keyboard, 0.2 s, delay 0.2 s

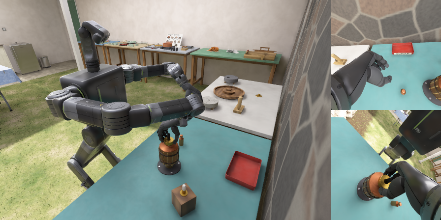R 4 520 636, -1 100 0, -94 0 33, 42, tips 16 19 124, 21 76 126, 4 76 125, -12 68 122, -28 70 109. L 141 455 836, -6 90 -43, -99 0 14, 28, tips 15 -26 125, 21 -68 125, 4 -69 126, -12 -69 122, -27 -71 109. Base. Camera 688, -1 49 87, 100 2 0

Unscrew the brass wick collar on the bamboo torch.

R> a2 e21 z16 thumb 0 -5 0 index -1 6 0 middle 0 5 0 ring 0 9 0 little 0 9 0
